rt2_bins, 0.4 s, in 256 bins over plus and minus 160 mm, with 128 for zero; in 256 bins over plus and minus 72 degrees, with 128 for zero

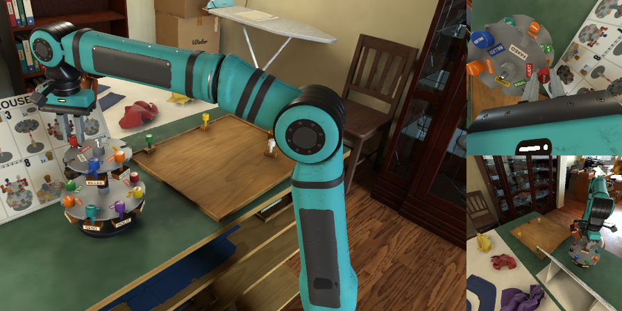R 657 350 1049, 0 0 -100, 70 71 0, 22. Camera -179 600 1523, 62 -58 -53, -65 -76 7

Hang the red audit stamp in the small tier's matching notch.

0 125 126 124 128 128 128 254
